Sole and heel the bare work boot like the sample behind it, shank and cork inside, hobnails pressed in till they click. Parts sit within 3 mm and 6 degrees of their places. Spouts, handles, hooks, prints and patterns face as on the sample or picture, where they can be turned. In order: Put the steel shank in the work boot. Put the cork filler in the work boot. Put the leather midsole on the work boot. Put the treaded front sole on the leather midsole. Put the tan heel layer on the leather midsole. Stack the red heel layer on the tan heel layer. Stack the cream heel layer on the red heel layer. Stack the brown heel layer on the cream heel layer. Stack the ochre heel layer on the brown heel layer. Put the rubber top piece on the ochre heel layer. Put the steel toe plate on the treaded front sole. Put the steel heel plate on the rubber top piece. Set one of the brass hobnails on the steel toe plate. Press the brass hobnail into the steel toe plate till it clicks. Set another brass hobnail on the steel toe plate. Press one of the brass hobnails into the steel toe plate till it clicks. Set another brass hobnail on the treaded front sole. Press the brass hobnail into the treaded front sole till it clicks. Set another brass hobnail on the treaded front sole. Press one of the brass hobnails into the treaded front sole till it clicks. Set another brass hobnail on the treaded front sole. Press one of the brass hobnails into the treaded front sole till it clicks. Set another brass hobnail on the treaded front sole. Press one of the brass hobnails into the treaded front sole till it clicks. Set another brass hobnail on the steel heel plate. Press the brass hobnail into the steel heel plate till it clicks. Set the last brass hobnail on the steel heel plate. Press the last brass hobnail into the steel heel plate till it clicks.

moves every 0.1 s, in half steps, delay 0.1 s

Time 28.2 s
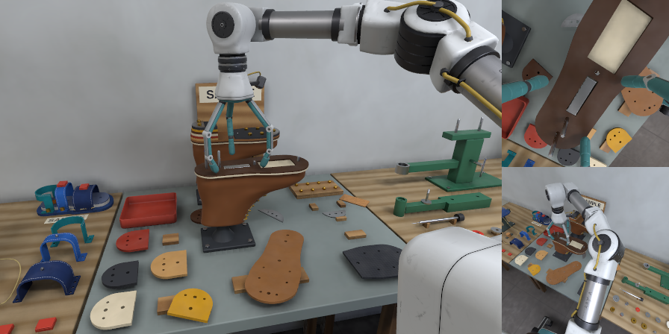C523 R491573423502600502523502403132t500427699i563536700m437536699e575506395

Rt500487500i513508499m488508499
Rt500493499i503502500m497502500
hold
R499494497
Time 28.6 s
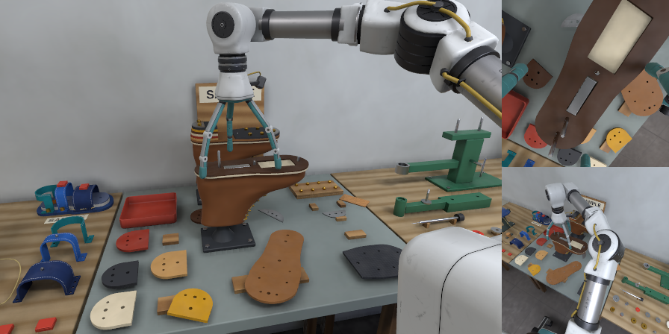C523 R491573423502600502523502403175t500405700i584548700m416548700e575506395

R501484498
R506472501500502500500t500504500i497498500m504498500
R520466509500506500500t500510500i492495500m508495500
R541466522500512500500t500512500i490494500m510494500
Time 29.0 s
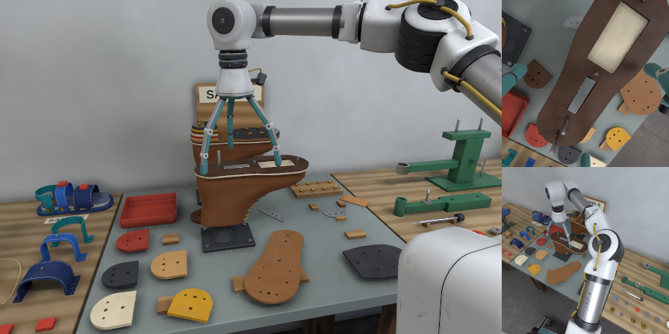C523 R491570423502600502523501403173t500407700i581547700m420546700e575505395

R567472542500520500500t500512500i491495500m509495500
R586480559500526500500t500512500i491495500m509495500
R599490573502532501500t500511500i491495500m509495500
R602498581502538501500t500511500i491495500m509495500
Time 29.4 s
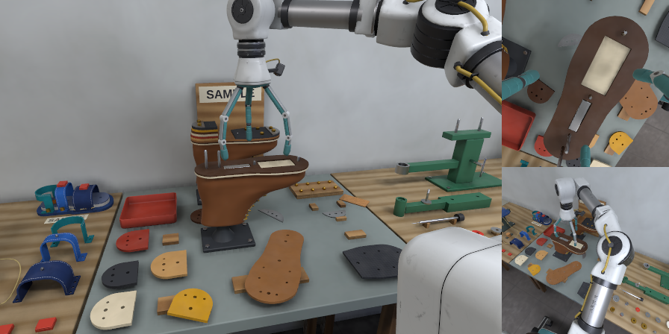C523 R502566431502600502511501401141t500425700i567539700m433539700e583503396

R603508585499540502500t500512500i491495500m509495500
R601516585499540502500t500511500i491495500m509495500
R600530582500540500500t500511500i491495500m509495500e561520515
R600542576500538500500t500512500i491495500m509495500
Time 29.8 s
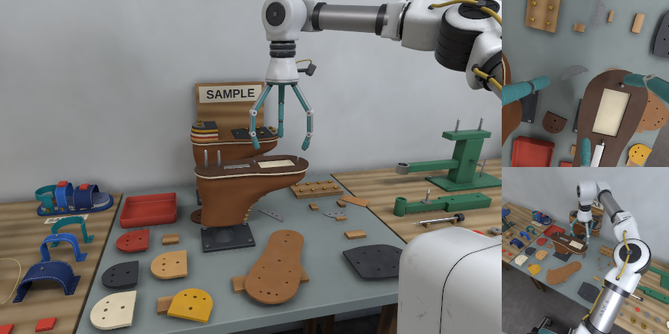C523 R520568445501600501489501401112t500440700i555532700m445532700e595505400

R600556562500534500500t500512500i491494500m509494500
R600568551500530500500t500511500i490494500m510494500
R598578544500526500500t500505500i490494500m510494500
R597582537500524500500t500502500i498499500m502499500
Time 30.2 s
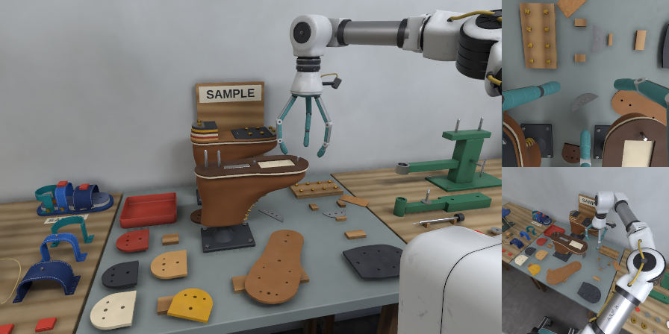C523 R537578456501600500469501405082t500456700i543525700m457525700e607509402

R596586535500522500500t500510499i491495499m509495499
R597586533500522500500t500501500i497498500m503498500
R598586531500520500500t500498500m502499500
R596586530500520500500i501501500
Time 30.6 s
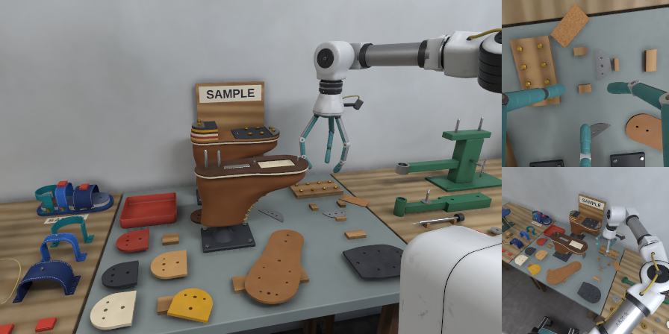C523 R553593463501600500457500410069t500460699i536521700m464521700e620516404

R594586529500520500500e561560504
R592586529500520500500
R584578527502520501500
R570564524502516501500
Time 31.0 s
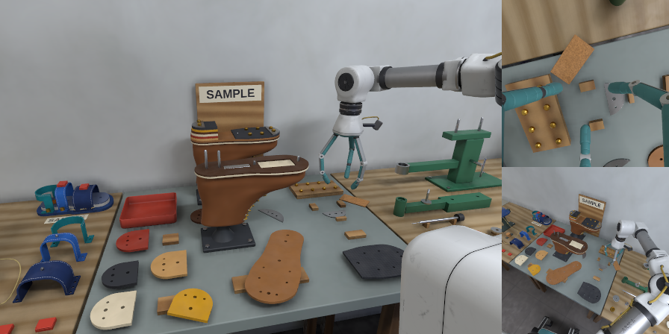C523 R569608469500600500447500415072t500457699i537521699m463521700e631524404

R552546516500512500500
R535530510500508500500
R520516504
hold
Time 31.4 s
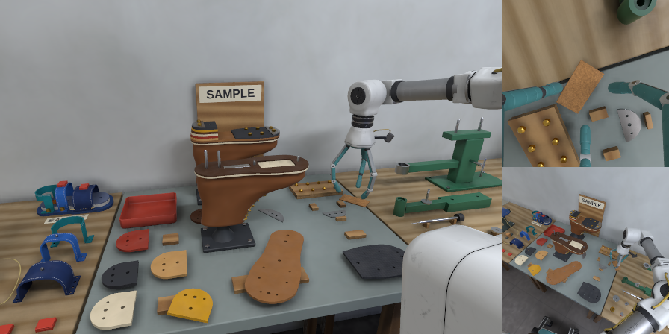C523 R578616472500600499441499420072t500457699i537521699m463521700e636530404

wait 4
R497496497
hold
hold
hold
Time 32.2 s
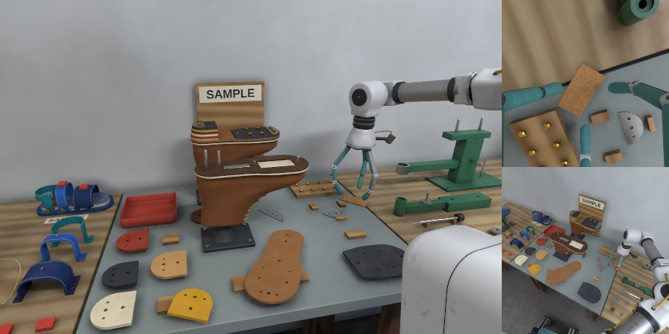C523 R579617472500600500440500420072t500457699i537521699m463521700e637530404

R498510495
R500524496501502498500
R500532496
R499532497t500503500i498499500m502499500
R499522497t500504499i495497499m505497499
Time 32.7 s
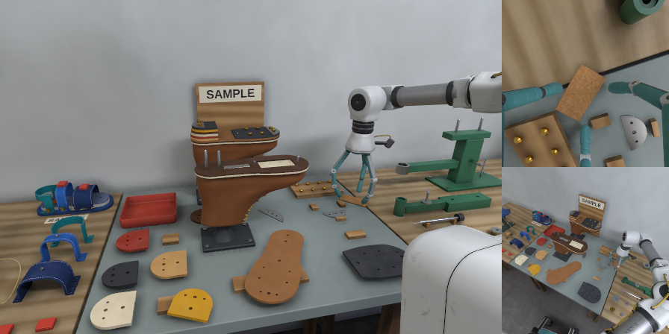C523 R579621472500600500440500420072t500458699i537521699m463521700e637531404

R499514497t500502500i498499500m502499500
R499506497
hold
hold
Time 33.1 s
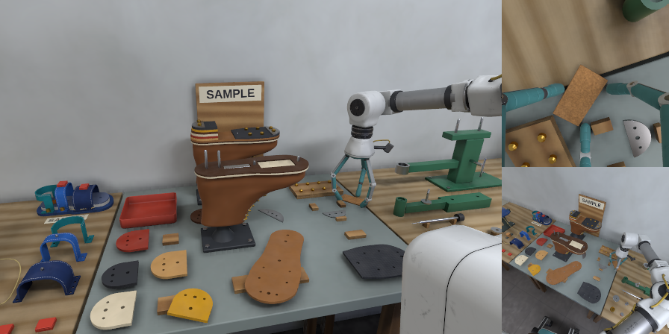C523 R579624472500600500440500420066t500460699i534520699m466520700e636533405

Rt500503500i498499500m503499500
Rt500508500i493496500m507496500
Rt500512500i490494500m511494500
Rt500512500i490494500m511494500
Rt500498500i490494500m510493500
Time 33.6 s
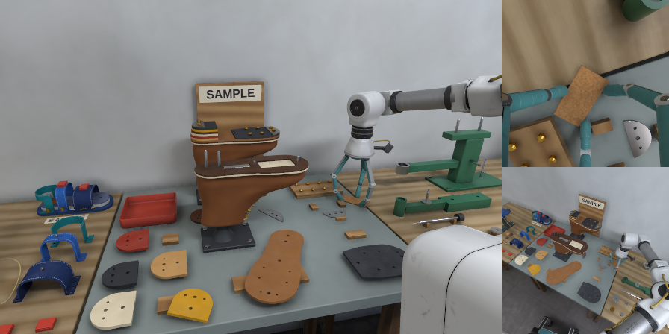C523 R579624472500600500440500420052t500468700i528517700m472517700e636533405

Rt500503499i497497499m502497499
Rt500508498i494495497m506495497
Rt500514497i491494496m510493496
Rm510492496
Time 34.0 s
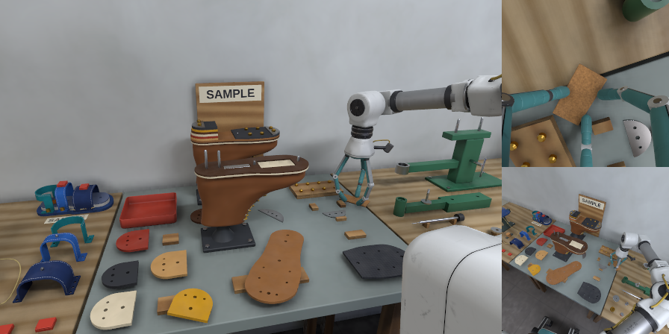C523 R579623472500600500440500420042t500469699i521514699m479514699e636533405

hold
hold
hold
R499492497
R499484497
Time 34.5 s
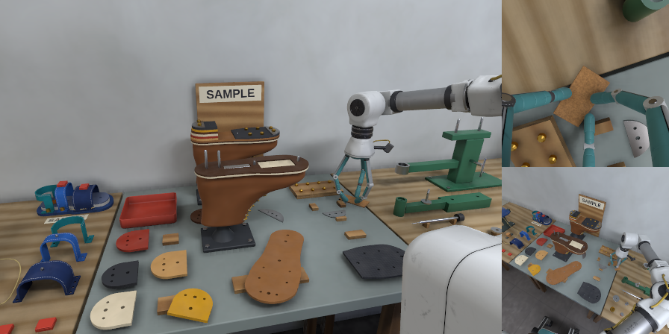C523 R579624472501600500440500420031t500472699i512508696m484516698e636533405

R498470495
R495460491500498500500
R487446484500494500500
R478436475500490500500
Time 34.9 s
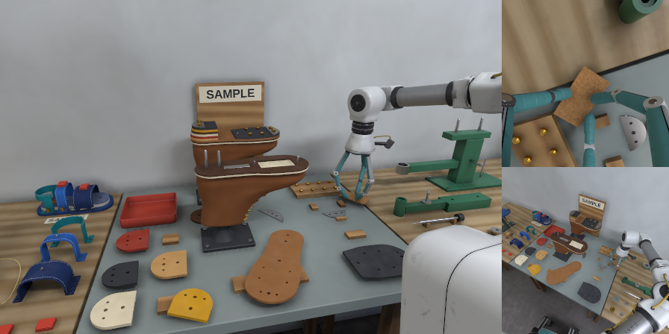C523 R579619471500600500440500420031t500472699i512508696m483517698e637532404

R461420464500484500500
R447408456500478500500e485458494
R432398451500472500500e474454495
R423394447500468500500e465452496
